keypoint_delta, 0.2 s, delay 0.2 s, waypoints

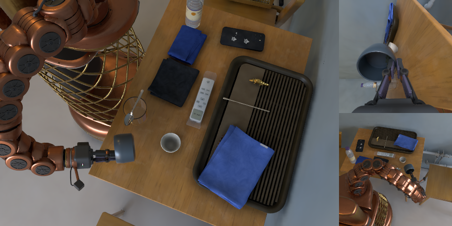R -175 942 181, 97 23 10, -19 94 -29, 6. Camera 999, -1 94 33, 100 1 0

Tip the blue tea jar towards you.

R506475501487553497481539499
